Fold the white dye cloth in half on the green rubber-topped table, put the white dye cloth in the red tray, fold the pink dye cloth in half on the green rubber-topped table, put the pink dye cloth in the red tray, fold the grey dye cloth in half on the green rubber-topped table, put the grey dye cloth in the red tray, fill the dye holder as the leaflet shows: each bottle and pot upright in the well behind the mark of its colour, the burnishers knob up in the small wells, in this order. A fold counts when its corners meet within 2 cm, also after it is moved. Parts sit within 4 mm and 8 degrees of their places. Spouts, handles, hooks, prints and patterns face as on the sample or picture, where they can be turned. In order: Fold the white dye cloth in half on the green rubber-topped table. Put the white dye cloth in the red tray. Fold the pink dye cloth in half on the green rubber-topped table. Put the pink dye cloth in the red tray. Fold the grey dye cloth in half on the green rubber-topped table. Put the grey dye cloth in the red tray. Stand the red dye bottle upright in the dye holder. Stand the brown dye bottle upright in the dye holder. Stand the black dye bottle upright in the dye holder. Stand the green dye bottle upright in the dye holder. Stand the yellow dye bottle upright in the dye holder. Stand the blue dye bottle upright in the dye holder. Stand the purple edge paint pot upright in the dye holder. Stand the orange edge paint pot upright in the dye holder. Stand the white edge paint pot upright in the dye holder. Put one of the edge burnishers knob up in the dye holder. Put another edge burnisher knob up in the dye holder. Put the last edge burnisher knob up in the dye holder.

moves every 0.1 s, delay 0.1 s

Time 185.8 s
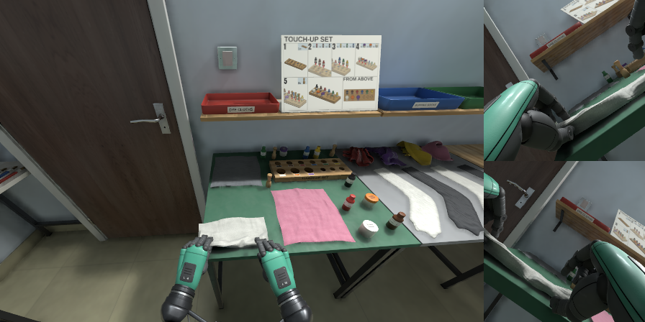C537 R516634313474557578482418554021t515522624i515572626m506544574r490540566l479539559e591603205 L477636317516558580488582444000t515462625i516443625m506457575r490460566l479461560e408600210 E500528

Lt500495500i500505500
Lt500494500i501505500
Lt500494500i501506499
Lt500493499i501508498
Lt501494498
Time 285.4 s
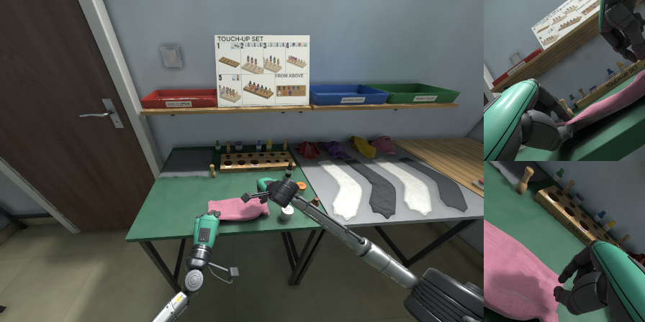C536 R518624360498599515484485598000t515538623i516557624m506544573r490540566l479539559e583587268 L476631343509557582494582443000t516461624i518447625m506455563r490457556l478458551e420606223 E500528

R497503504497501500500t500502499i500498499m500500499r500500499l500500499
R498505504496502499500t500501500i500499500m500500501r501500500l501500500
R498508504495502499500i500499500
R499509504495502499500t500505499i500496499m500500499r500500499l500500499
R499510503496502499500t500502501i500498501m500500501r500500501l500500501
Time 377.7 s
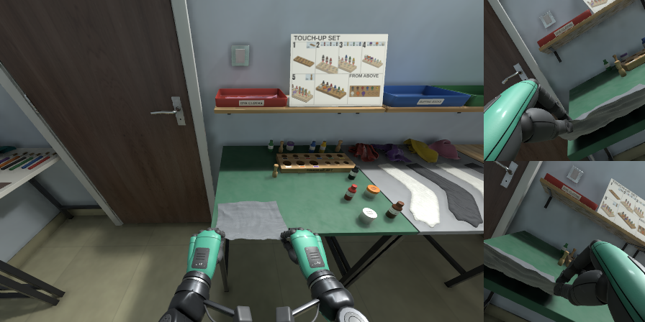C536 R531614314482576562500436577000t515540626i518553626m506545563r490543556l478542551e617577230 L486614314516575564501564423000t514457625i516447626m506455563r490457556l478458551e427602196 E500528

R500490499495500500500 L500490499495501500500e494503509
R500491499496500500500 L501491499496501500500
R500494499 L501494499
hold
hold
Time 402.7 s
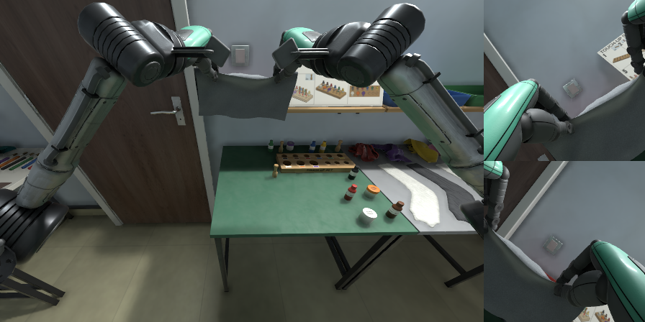C536 R522514361481567571482426565000t515540625i517552626m507545563r490543556l478542551e599551284 L484514361519567572483574435000t515460626i516446626m506455563r490457556l478458551e410557289 E500528

L500500500
hold
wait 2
B504500500
B510499500
B516499500
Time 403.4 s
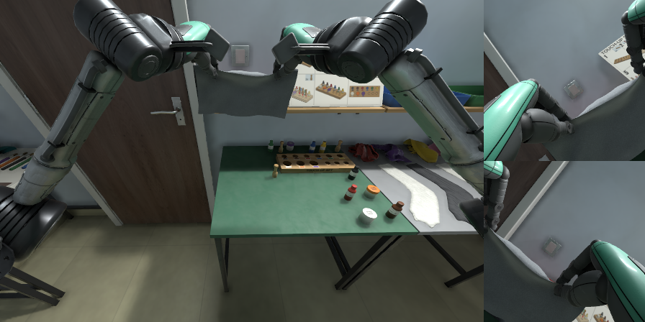C536 R518513362480567572482426564000t515540625i517552626m507545563r490543556l478542551e596551286 L480514361518567572483574435000t515460626i516446626m506455563r490457556l478458551e407557289 E500528

B521499500
B527499500
B531498500
B534498500
B536498500
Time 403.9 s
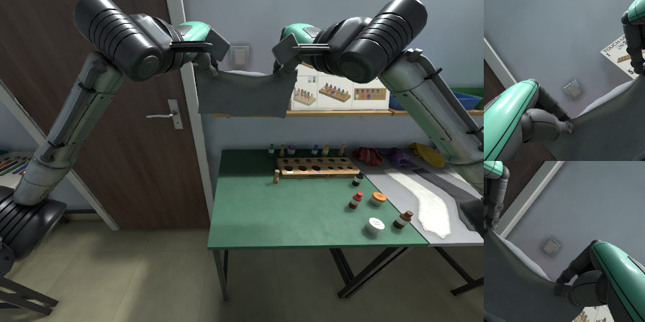C536 R521513358480567572481426564000t515540625i517552626m507545563r490543556l478542551e600551284 L483513357518567572484574435000t515460626i516446626m506455563r490457556l478458551e411557287 E500528

B538498500
B539497500
B539497500
B537498500
B534498500
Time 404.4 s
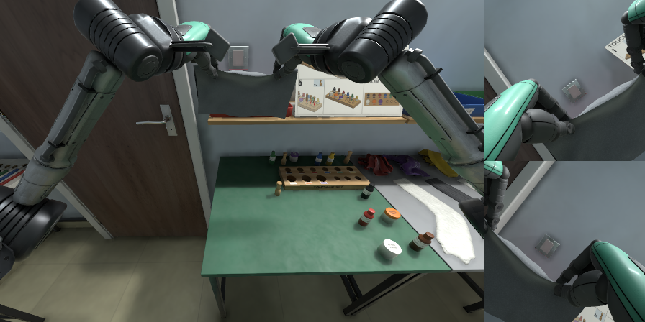C537 R522513364481567572482426565000t515540625i517552626m507545563r490543556l478542551e599550289 L484513363518567572483574435000t515460626i516446626m506455563r490457556l478458551e410556293 E500528

B530498500
B526499500
B521499500
B516499500
B510499500
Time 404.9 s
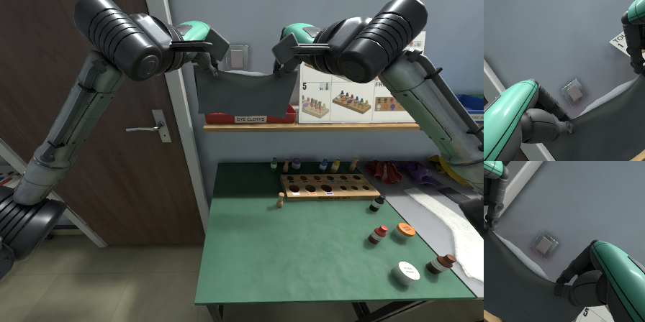C536 R526515361481567572483426565000t515540625i517552626m507545563r490543556l478542551e603552283 L488515361519567572482574435000t515460626i516446626m506455563r490457556l478458551e414558290 E500528

hold
R500498497
hold
hold
hold
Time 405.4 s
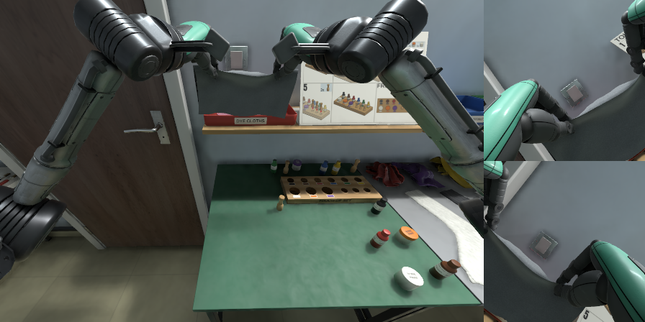C536 R522512358481567572482426564000t515540625i517552626m507545563r490543556l478542551e600550281 L484512357518567572483574435000t515460626i516446626m506455563r490457556l478458551e411556286 E500528

hold
hold
hold
hold
hold
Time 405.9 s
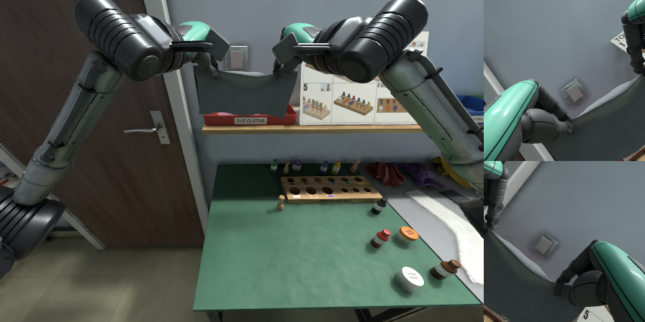C536 R522512358481567572482426564000t515540625i517552626m507545563r490543556l478542551e600550281 L484513357518567572483574435000t515460626i516446626m506455563r490457556l478458551e411556286 E500528

hold
hold
hold
hold
hold
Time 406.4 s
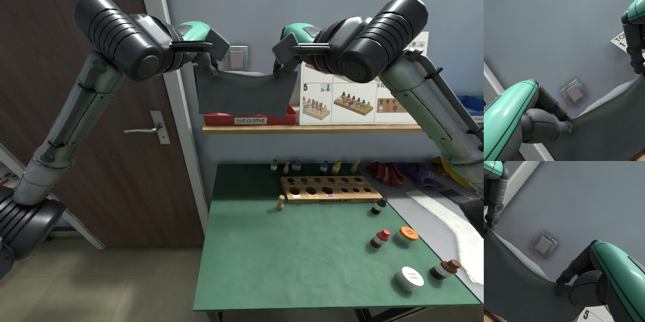C536 R522513358481567572482426564000t515540625i517552626m507545563r490543556l478542551e600550281 L484513358518567572483574435000t515460626i516446626m506455563r490457556l478458551e411556286 E500528

hold
hold
hold
hold
hold
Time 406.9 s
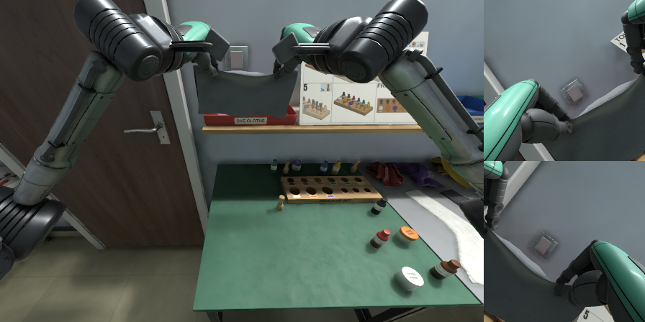C536 R522513358481567572482426564000t515540625i517552626m507545563r490543556l478542551e600550281 L484513358518567572483574435000t515460626i516446626m506455563r490457556l478458551e411556286 E500528

hold
hold
hold
hold
R501499503 L501499503
R502499507 L502498507
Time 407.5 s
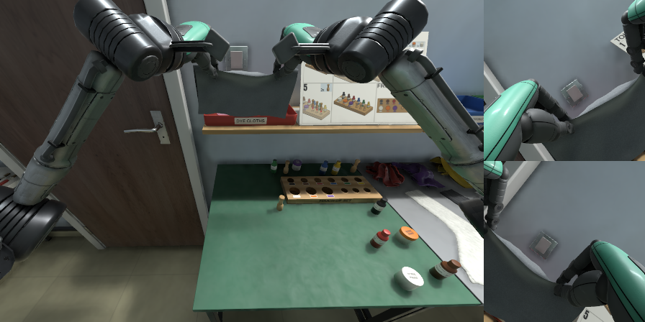C536 R523512359481567572482426564000t515540625i517552626m507545563r490543556l478542551e599550281 L484513358518567572483574435000t515460626i516446626m506455563r490457556l478458551e411556286 E500528

R503499509 L503498509
R503499509 L503499509
R503498509 L503499509
R502498509 L502499509
R502499510 L502498510
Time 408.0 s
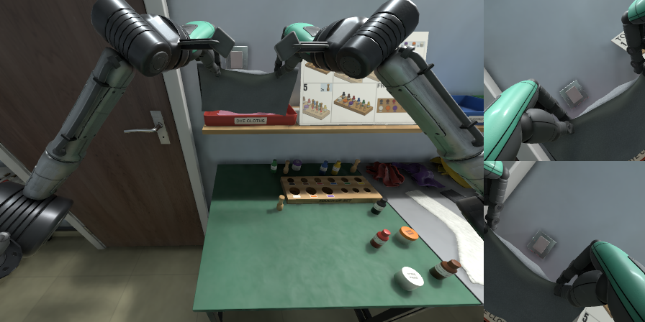C536 R524512364481567572482426565000t515540625i517552626m507545563r490543556l478542551e599549282 L486512363518567572483574435000t515460626i516446626m506455563r490457556l478458551e414555287 E500528

R502499510 L502498510
R503499511 L503498511
R503499511 L503499511
R503499511 L503499512
R503499512 L503499512
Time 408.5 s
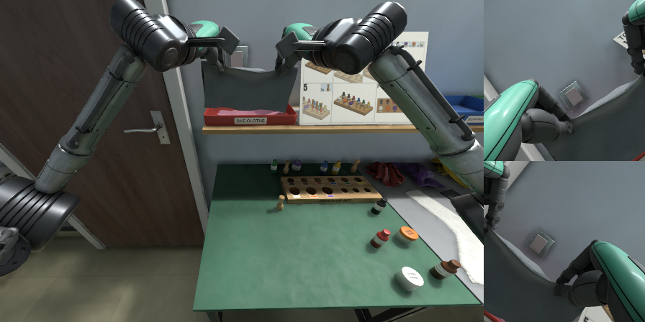C536 R525512370481567572482426565000t515540625i517552626m507545563r490543556l478542551e597549283 L487512369518567572483574435000t515460626i516446626m506455563r490457556l478458551e417554289 E500528

R503499513 L503499513
R503499513 L503499513
R503499514 L503499514
R503499515 L503499514
R503499515 L502499515500499499500
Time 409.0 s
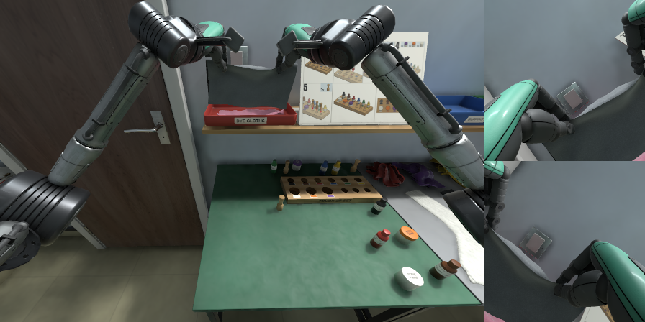C536 R527511377481567572482426565000t515540625i517552626m507545563r490543556l478542551e595548285 L489512376518567572482574435000t515460626i516446626m506455563r490457556l478458551e420552291 E500528

R502499516 L502499516
R502499516 L502499517
R503500517500499500500 L502499517
R502500517 L502499517
R502499518 L501499517
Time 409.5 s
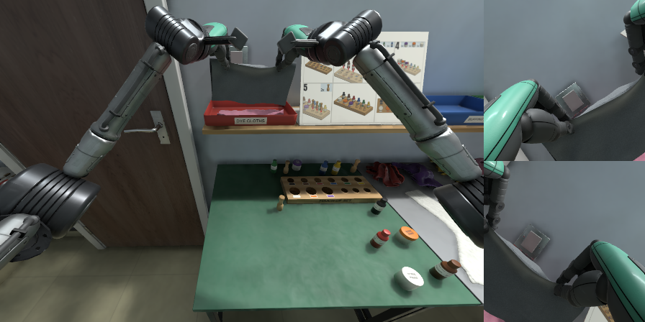C536 R528511386480567571481426565000t515540625i517552626m507545563r490543556l478542551e592547287 L490511385518567572483574435000t515460626i516446626m506455563r490457556l478458551e425550293 E500528

R501499518e493493505 L501499518e505492503
R501499518 L501500518
R501500519 L500500519
R500500520499500500500 L500500520
R500501520 L500501521499500500500
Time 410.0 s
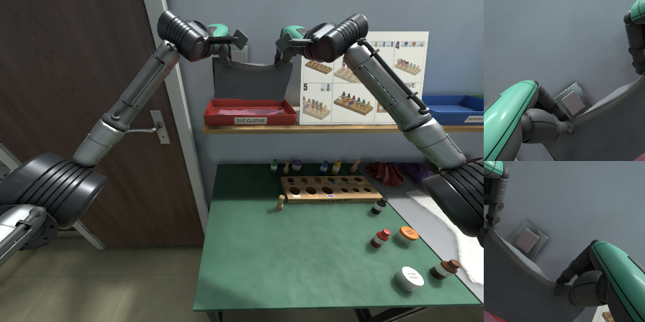C536 R528511395480567571481426565000t515540625i517552626m507545563r490543556l478542551e587544290 L490511395518567572483574435000t515460626i516446626m506455563r490457556l478458551e427546295 E500528

R500502521499500500500 L500502521
R500504521 L500503521499500500500
R499504521499501500500 L499503521499500500500
R499504519 L499505519499500500500
R499505518499500499500 L499505517499500500500
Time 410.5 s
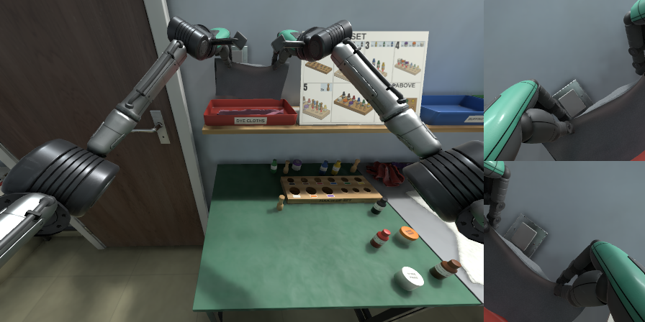C536 R527513408480569569481428567000t515540625i517552626m507545563r490543556l478542551e578539294 L489513407518569570483572433000t515460626i516446626m506455563r490457556l478458551e435540297 E500528

R500505515 L500506515
R500506512499500500500 L500505513499500500500
R500508510499500500500 L500507511
R500509509499500500500 L500509508499500501500
R500512507498501499500 L499513507498499501500
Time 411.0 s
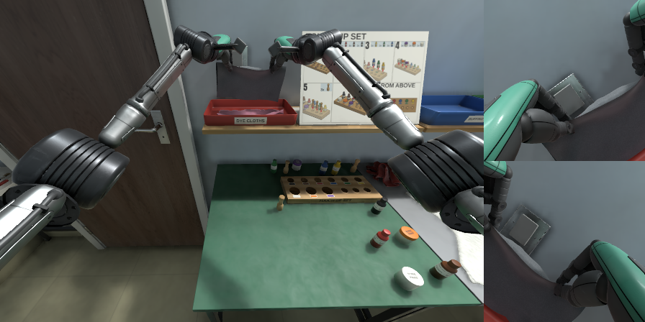C536 R527517414480571568480430568000t515540625i517552626m507545563r490543556l478542551e573537295 L489517413518571568483571431000t515460626i516446626m506455563r490457556l478458551e439537297 E500528

R499514506 L499515506
R500515504499500500500 L500515504499500500500
R500514502498500500500 L501513502498500500500
R501511498497500499500 L501511499497501501500
R500509495497499499500 L500509495497501501500
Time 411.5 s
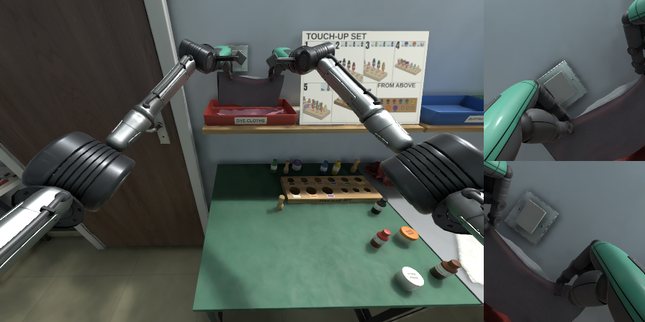C536 R527525416482574565480433571000t515540625i517552626m507545563r490543556l478542551e571539295 L490525415517574565482567428000t515460626i516446626m506455563r490457556l478458551e441539297 E500528

R500508491496499499500 L499507491497501501500
R500507489496499499500 L500506489496501501500
R500506489496499499500 L500506489496501501500
R501506491496499499500 L500506491496501501500
R500506492496499498500 L500506492496501501500
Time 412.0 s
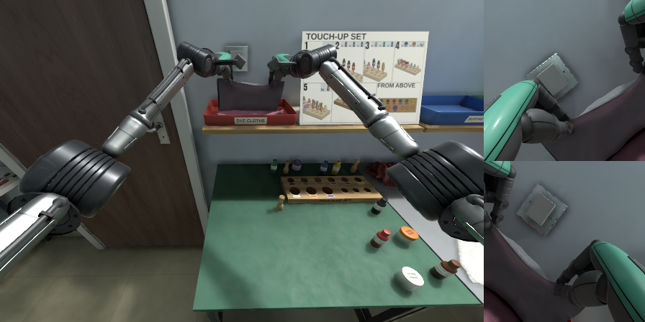C536 R528529411482578560478438575000t515540625i517553626m507545563r490543556l478542551e575541295 L489529411517578560479562425000t515460626i516446626m506455563r490457556l478458551e437542297 E500528

R500506493496499498500e506498498 L500506493496501501500
R500506493496499499500 L500506493496501501500
R500505493496499499500 L500506493495500501500
R500506494496499499500 L500506493496500501500
R500505495496499499500 L501505494496501501500
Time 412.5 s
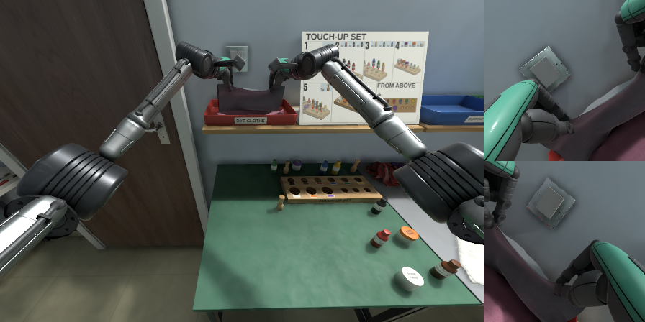C536 R528532407483583554475444579000t515540625i517553626m507545563r490543556l478542551e577541294 L489532407516583554478556420000t515460626i516446626m506455563r490457556l478458551e436543297 E500528

R500503496
hold
hold
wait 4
R499499500
hold
